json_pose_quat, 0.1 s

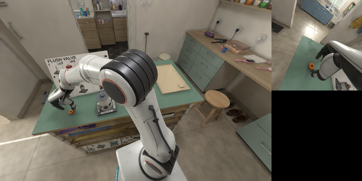R 522 414 56, 0 0 -100, 42 91 0, 34, tips 21 28 177, 22 105 178, 9 62 105, -14 57 93, -30 56 85. Camera 15 129 647, 62 -25 -75, -37 -93 0
{"arm": {"position": [0.522, 0.414, 0.056], "rotation": [0.002, -0.213, -0.977, -0.001], "gripper": 0.034, "thumb": [0.021, 0.028, 0.177], "index": [0.022, 0.105, 0.178], "middle": [0.009, 0.062, 0.105], "ring": [-0.014, 0.057, 0.093], "little": [-0.030, 0.056, 0.085]}}

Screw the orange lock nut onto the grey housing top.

{"arm": {"position": [0.522, 0.414, 0.051], "rotation": [-0.001, -0.213, -0.977, -0.002], "little": [-0.029, 0.056, 0.085]}}
